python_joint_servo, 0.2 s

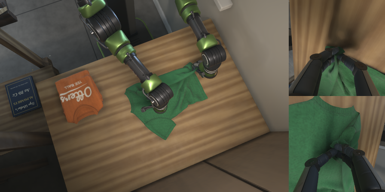R joints -14 36 48 -6 -72 -166, 612 -92 39, -46 -6 -89, -89 1 46, 0, tips 0 -8 144, 12 3 146, -12 2 147. L joints -4 22 70 -7 -77 -168, 576 197 38, -41 0 -91, 90 15 -40, 0, tips 0 6 146, 12 -3 147, -12 -4 147. Torso joints 684. Base. Camera 754 -197 973, -18 8 -98, 44 90 0
right.servo_j([-0.245, 0.626, 0.840, -0.109, -1.265, -2.898])
right.gripper.move(0.000)
right.move_thumb(0.000, -0.008, 0.144)
right.move_index(0.012, 0.003, 0.146)
right.move_middle(-0.012, 0.002, 0.147)
left.servo_j([-0.068, 0.391, 1.228, -0.118, -1.351, -2.938])
left.gripper.move(0.000)
left.move_thumb(0.000, 0.006, 0.146)
left.move_index(0.012, -0.003, 0.147)
left.move_middle(-0.012, -0.004, 0.147)
torso.move(0.684)
base.move(0.000, 0.000, 0.000)

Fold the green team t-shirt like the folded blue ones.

right.servo_j([-0.245, 0.628, 0.837, -0.109, -1.264, -2.898])
right.move_thumb(0.000, 0.014, 0.132)
right.move_index(0.012, -0.013, 0.137)
right.move_middle(-0.012, -0.017, 0.137)
left.servo_j([-0.070, 0.394, 1.222, -0.119, -1.350, -2.936])
left.move_thumb(0.000, -0.018, 0.131)
left.move_index(0.012, 0.018, 0.136)
left.move_middle(-0.012, 0.015, 0.137)
